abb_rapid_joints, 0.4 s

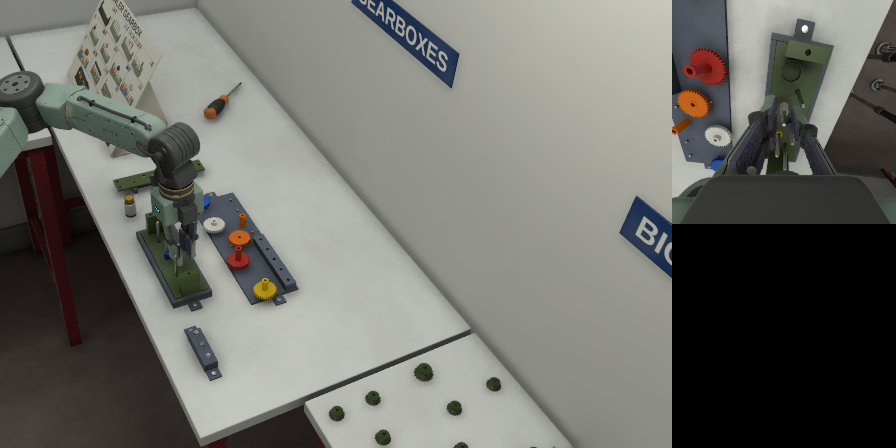R joints -31 98 79 115 -102 -96 17, 610 -201 868, 0 0 -100, -98 22 0, 18. Torso joints 592. Base. Camera -121 -1043 1921, 63 41 -66, 61 -78 9
MoveAbsJ [-31.1,98.2,79.3,115.3,-102.2,-95.8,17.2], vmax, fine, tool0;
g_MoveTo 17.9;
Set_torso [592.2];
Set_base [0.0,0.0,0.0];

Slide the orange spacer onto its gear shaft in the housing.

MoveAbsJ [-27.9,100.6,77.0,102.7,-103.3,-100.0,27.5], vmax, fine, tool0;
Set_base [-0.2,0.0,0.0];
